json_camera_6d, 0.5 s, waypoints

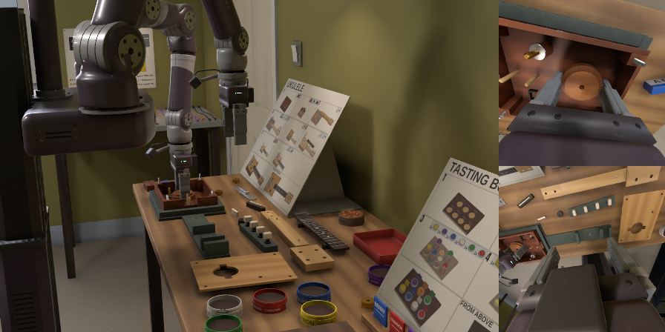R -35 -72 1515, 3 97 24, 26 22 -94, 94. L -196 81 1867, 2 97 24, -27 -22 94, 70. Base. Camera 549, -3 -97 -24
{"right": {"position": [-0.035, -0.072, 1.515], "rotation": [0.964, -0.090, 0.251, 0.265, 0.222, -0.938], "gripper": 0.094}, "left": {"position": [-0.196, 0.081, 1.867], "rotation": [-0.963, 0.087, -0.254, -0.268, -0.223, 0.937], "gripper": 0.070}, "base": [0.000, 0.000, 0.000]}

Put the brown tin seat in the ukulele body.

{"right": {"position": [-0.035, -0.072, 1.514], "rotation": [0.964, -0.091, 0.251, 0.265, 0.223, -0.938], "gripper": 0.094}, "left": {"position": [-0.195, 0.081, 1.867], "rotation": [-0.963, 0.086, -0.254, -0.267, -0.222, 0.938], "gripper": 0.081}, "base": [0.000, 0.000, 0.000]}
